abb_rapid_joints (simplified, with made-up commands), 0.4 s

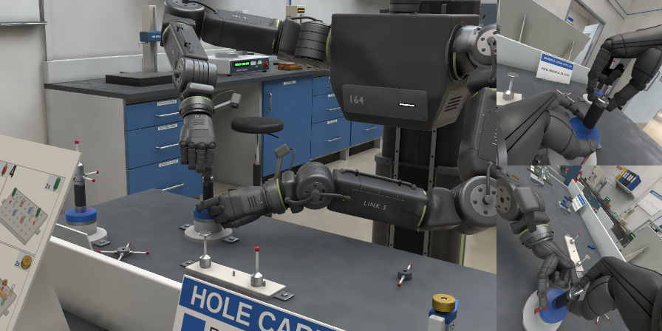R joints 111 54 -124 114 83 -33 18, 503 -160 112, 0 0 -100, 71 70 0, 7, tips 12 24 105, 13 51 105, 6 38 60, -8 34 54, -18 34 48. L joints 30 11 -52 93 38 -31 65, 499 -152 55, -11 -91 -41, -99 13 -2, 23, tips 18 -16 105, 17 -64 105, 5 -38 53, -8 -36 48, -18 -35 43. Torso joints 692. Base. Camera 1348 604 416, -76 -60 -24, -62 78 1
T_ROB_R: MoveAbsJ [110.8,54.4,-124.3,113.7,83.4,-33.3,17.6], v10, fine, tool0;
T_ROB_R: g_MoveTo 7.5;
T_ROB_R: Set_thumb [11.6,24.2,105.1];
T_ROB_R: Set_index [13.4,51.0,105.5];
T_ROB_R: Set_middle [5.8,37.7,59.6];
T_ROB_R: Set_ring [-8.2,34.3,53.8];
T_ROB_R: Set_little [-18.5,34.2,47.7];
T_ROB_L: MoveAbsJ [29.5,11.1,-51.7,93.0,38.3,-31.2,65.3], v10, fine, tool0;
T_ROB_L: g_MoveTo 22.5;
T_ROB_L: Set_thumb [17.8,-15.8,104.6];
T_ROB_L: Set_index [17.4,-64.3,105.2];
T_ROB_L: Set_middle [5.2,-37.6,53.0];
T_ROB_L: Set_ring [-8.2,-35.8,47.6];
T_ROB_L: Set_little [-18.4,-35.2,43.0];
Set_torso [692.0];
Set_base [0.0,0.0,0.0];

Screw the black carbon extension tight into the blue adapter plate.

T_ROB_R: MoveAbsJ [110.8,54.3,-124.3,113.4,83.8,-33.3,17.2], v10, fine, tool0;
T_ROB_R: g_MoveTo 13.1;
T_ROB_R: Set_thumb [4.9,21.8,105.0];
T_ROB_R: Set_index [19.8,54.7,105.5];
T_ROB_R: Set_middle [5.8,37.6,59.6];
T_ROB_R: Set_ring [-8.2,34.3,53.9];
T_ROB_R: Set_little [-18.3,34.2,47.8];
T_ROB_L: MoveAbsJ [29.7,10.6,-52.2,91.6,38.6,-31.7,65.2], v20, fine, tool0;
T_ROB_L: g_MoveTo 7.1;
T_ROB_L: Set_thumb [12.8,-22.8,103.5];
T_ROB_L: Set_index [13.4,-57.3,104.2];
T_ROB_L: Set_middle [5.2,-37.7,53.7];
T_ROB_L: Set_ring [-8.2,-35.8,47.5];
T_ROB_L: Set_little [-18.1,-35.2,42.8];
Set_base [-0.2,0.1,0.0];
